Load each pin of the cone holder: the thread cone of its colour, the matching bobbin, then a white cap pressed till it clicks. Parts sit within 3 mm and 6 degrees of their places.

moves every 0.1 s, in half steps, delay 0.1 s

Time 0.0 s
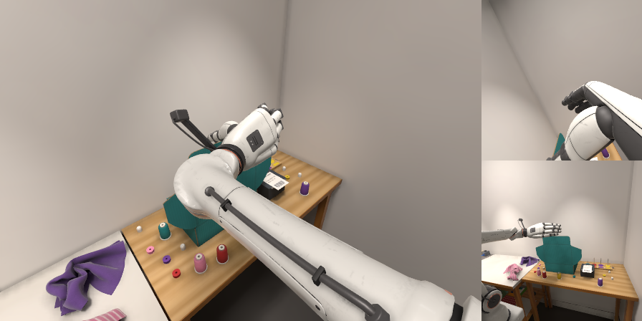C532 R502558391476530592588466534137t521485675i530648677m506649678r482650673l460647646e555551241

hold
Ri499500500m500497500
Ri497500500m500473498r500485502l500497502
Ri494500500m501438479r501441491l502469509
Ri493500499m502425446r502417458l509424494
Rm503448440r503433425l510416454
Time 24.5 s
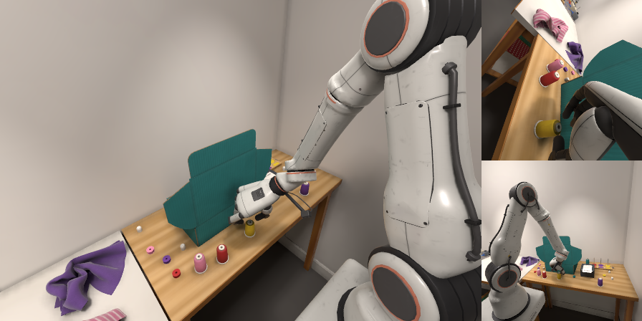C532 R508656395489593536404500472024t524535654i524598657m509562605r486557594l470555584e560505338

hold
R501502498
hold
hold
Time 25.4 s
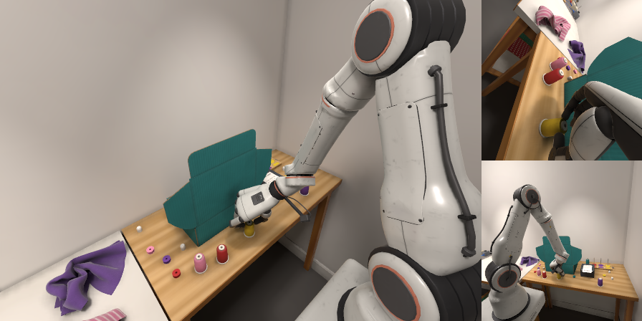C532 R508659395489593536404500472016t524540655i525593657m509562605r486557594l470555584e559506341

Ri500498499r500500499
Rt500502499i500498498m500500497r500501496l500501497
R501498498t501506498i501497498m500500495r500500496l501501496
R503488499t501505498r500500496
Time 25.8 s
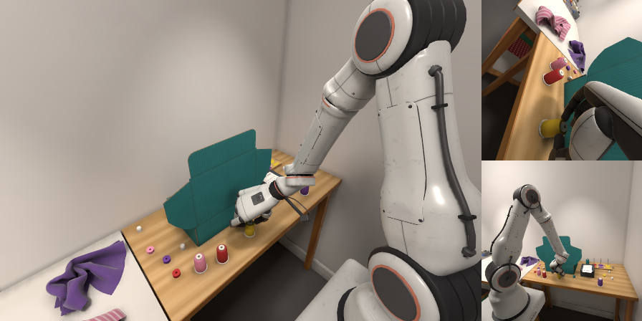C532 R508659395489593536404500472016t524539654i525591656m509562603r486557592l470556582e559506341

R507478504t501506498i501494498m500500495r500500496l501501496
R524472518501504498500m500500496r500500496
R544472532505508496500m500500496r500501496l500501497
R563472546506510494500m500500496r500501496l500501497
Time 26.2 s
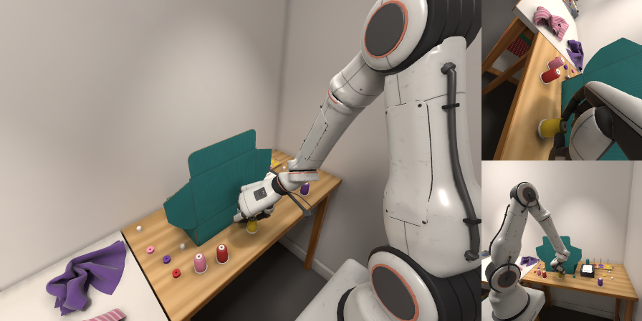C532 R512655397491592537404501474014t524540654i525590656m509562597r486557587l470557578e561504338

R576470557508512495500m500500496r500501496l500501497
R581466562507514497500m500500496r499501496l500501497
R583462564507512497500m500501496r499501497l500501497
R582460565507512497500
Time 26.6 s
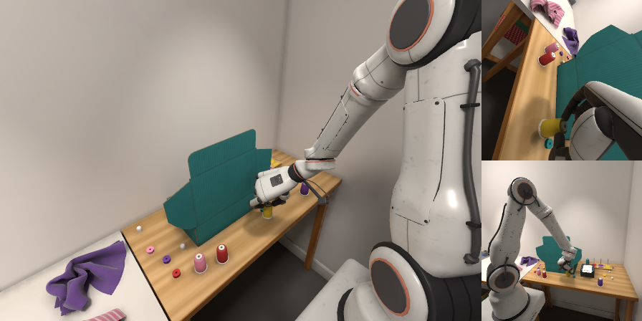C532 R528648410496591542402504482014t524541654i525590656m509562592r486558582l469559574e567502335

R581460567504512498500m500502498r500502498
R576460571503510499500
R570458577502510501500
R564458582498508503500
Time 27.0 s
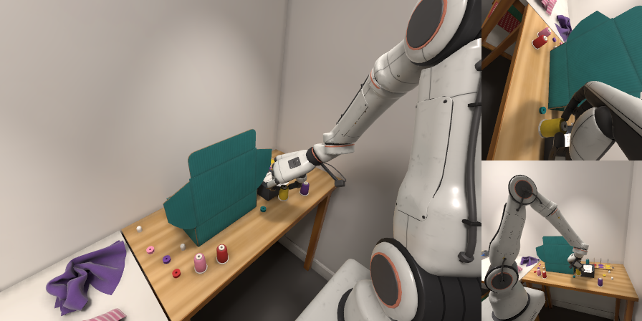C532 R545639425499589545401504490016t524541654i525590656m509564589r486560580l469559572e573502334

R557460590493506503500
R546466597491506504500
R533472606489508503500
R518482610487510499500
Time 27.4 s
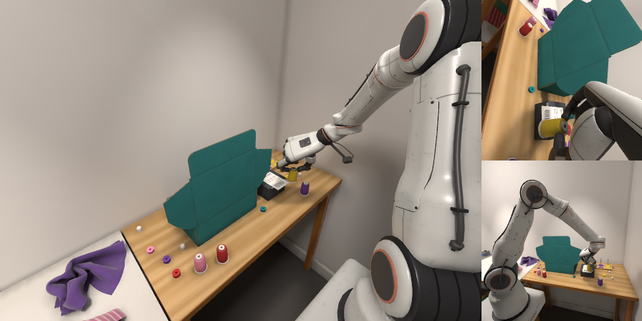C532 R556631445498592540400500494016t524541654i525590656m509564589r486560580l469559572e578507343

R505490614488512497500
R491496612489516495500
R482500612492520495500
R472504610496524495500
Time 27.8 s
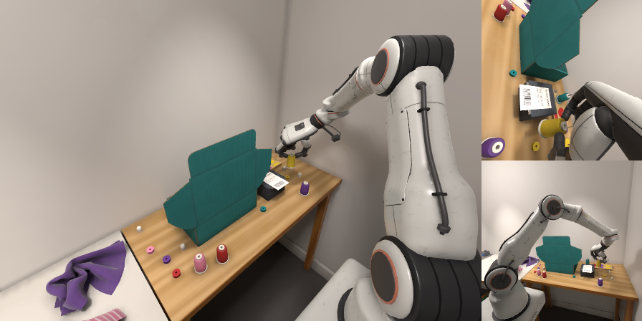C532 R558630469503596529400502504016t524541654i525590656m509564589r486560580l469559572e579520360

R466504608500526493500
R461500608504530493500
R459496604509532496500
R457492603513532499500
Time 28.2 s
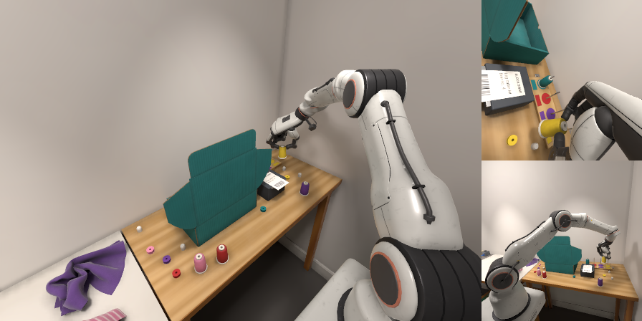C532 R551631492512596524403506524016t524541654i525590656m509564589r486560580l469559572e574535373

R457488598516532501500
R463484585518528502500
R470484566520522503500
R480496539515514502500
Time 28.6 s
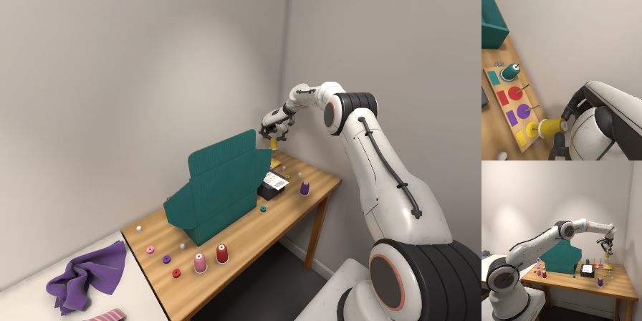C532 R544629512518594528411503545016t524541654i525590656m509564589r486560580l469559572e569549381

R489508517509506501500
hold
R498500499
hold
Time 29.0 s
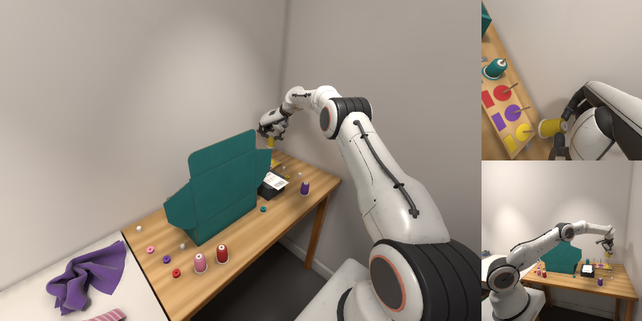C532 R542631516519593532413501549016t524541654i525590656m509564589r486560580l469559572e567552382

hold
hold
hold
R500496496
hold
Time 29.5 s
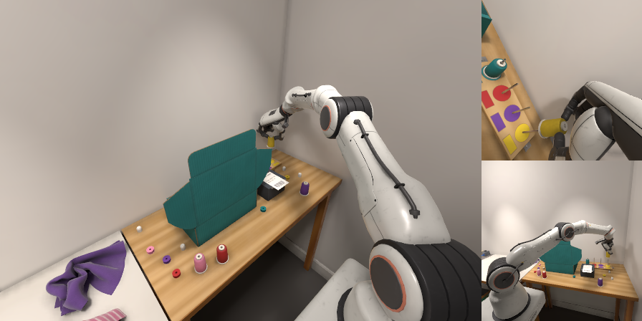C532 R542631516518593532413500549016t524541654i525590656m509564589r486560580l469559572e567552382

hold
hold
R502500497
R504504498
R504506498
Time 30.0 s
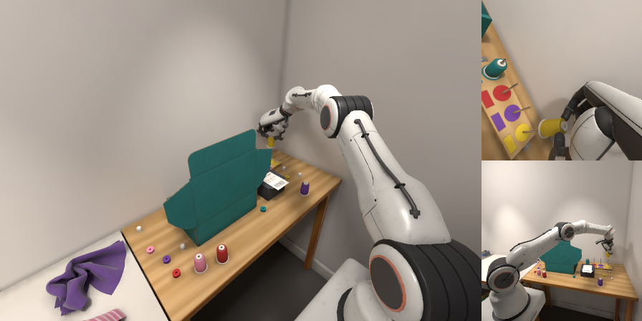C532 R542631516518593532413500549016t524541654i525590656m509564589r486560580l469559572e567551382

R503508499
R501510498
R500516496
R500524496
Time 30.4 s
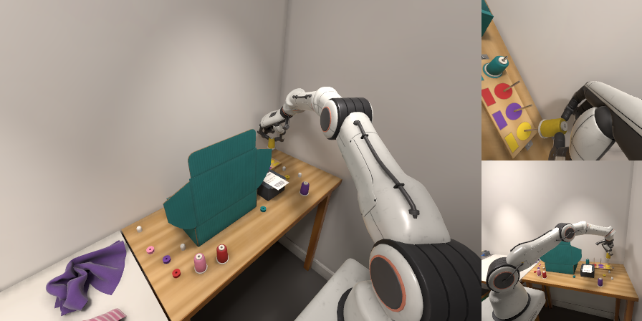C532 R543634516518593532413500549016t524541654i525590656m509564589r486560580l469559572e567553382

R499534497
R499552497
R499564497
R499562497
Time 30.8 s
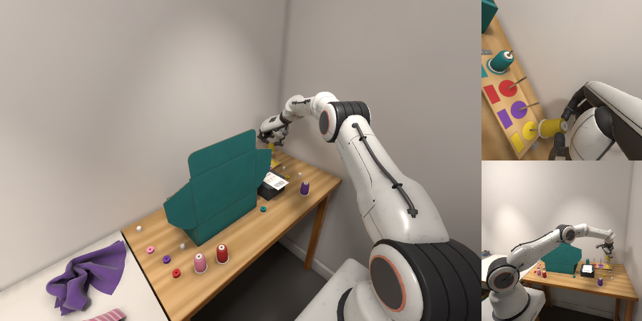C532 R543642516518593532413500549016t524541654i525590656m509564589r486560580l469559572e567556383

R499552497
R499534497
R499520497
R501508498
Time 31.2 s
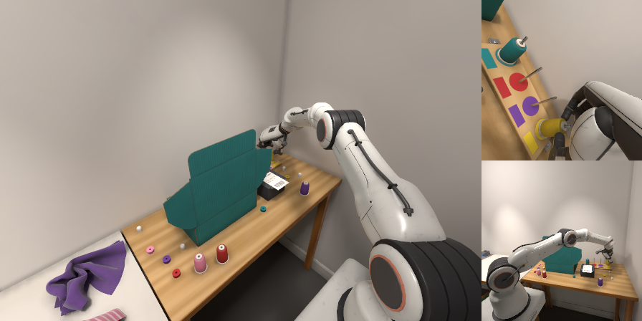C532 R543654516518593532413500549016t524540654i525590656m509564589r486560580l469559572e567562385

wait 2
R499498497
Rt501504499i501496499r500501500
R499496497t500501500i500499500
Rt500499500i500501500r500499500
R499496497t500499500i500501500r500499500
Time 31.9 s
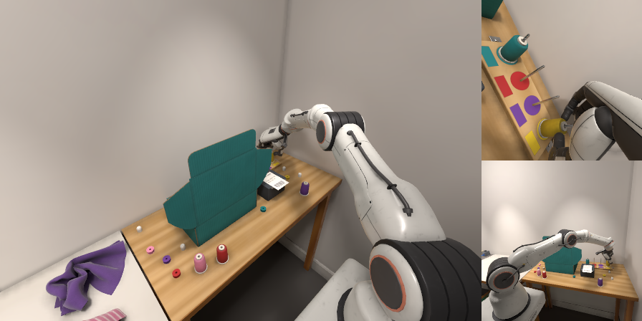C532 R543655517518593532413500549017t524540654i525591656m509564589r486561580l469559572e567562385

Rt500498500i500502500
Rt500498500i500502500
R499494497t499495501i499506500m500499503r500500502l500499502
R499484497t499497500m500499508r500497504
R500474496m500497510r500498508l501497507
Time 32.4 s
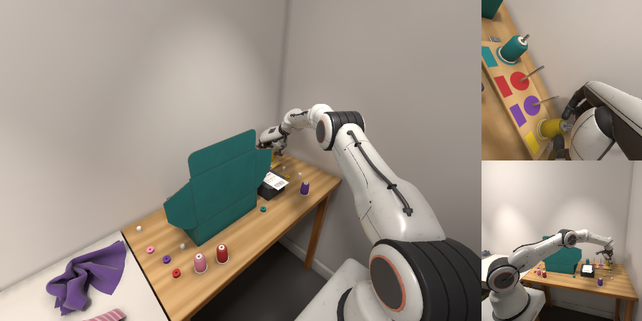C532 R543654517518593532413500549023t524535655i524596656m509563591r486559581l469558573e567562385

R503464492m500499510l501498505
R506460487497498501500m500500507r500500504
R514466466492490502500m500501505r500500503l500500502
R523482441486482500500r499500503l500500502
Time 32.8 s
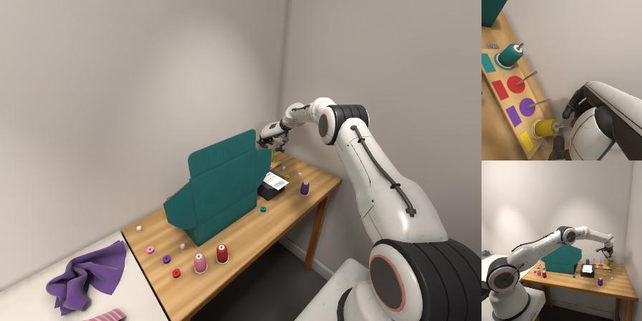C532 R544647515518593531412501548024t523535654i524598656m509562603r486557588l469556579e568557384

R533486421485476502500r499500503l500500502
R537484407483470504500m500500501r500500503l501500502
R540480398483468504500r500500503l501500502
R540480395485468505500l501500502
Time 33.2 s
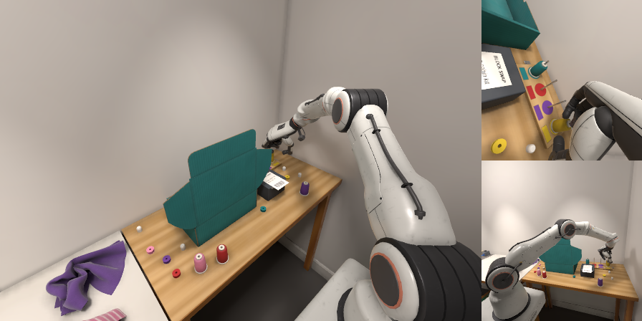C532 R551644495511596524404504527024t523535654i524598656m509562605r486557593l470556582e574544378

R533478394489468507500l500500502
R529478393493468507500
R524476390495466508500
R516478387496468510500
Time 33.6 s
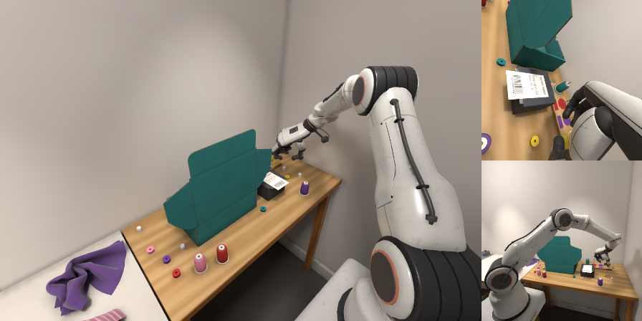C532 R557640475502597523400501506024t523535654i524598656m509562605r486557594l469556584e579534372

R506480388501470510500
R495482386504470509500
R484486389506470509500
R473492391506472509500
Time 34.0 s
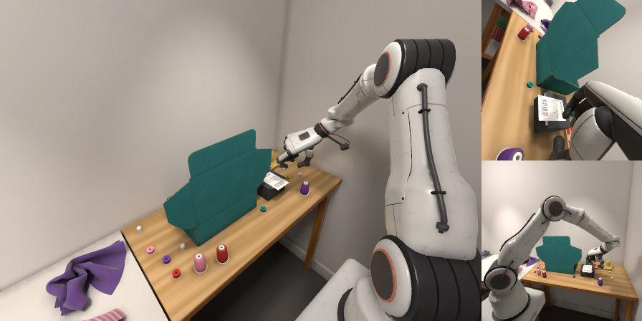C532 R557636452491596526402495483024t523535654i524598656m509562605r486557594l469556584e581521361

R461496393507474507500
R451500397508476505500
R442506400508478503500
R436510406508480503500
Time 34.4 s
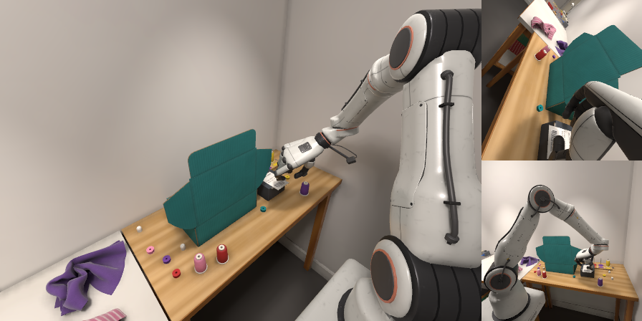C532 R548636430482593531406493465024t523535654i524598656m509562605r486557594l469556584e579511350

R430512412507480500500
R425514416506480499500
R421516418506480499500
R424516422504480498500
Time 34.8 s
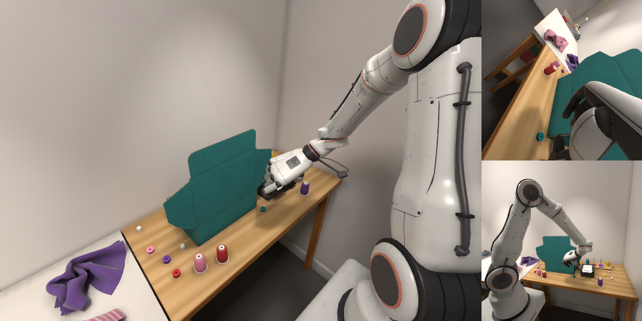C532 R533639412478592534412497452024t523535654i524598656m509562605r486557594l469556584e573505340

R423514424502482497500
R421514427502482497500
R418514428501482498500
R418512428500484500500
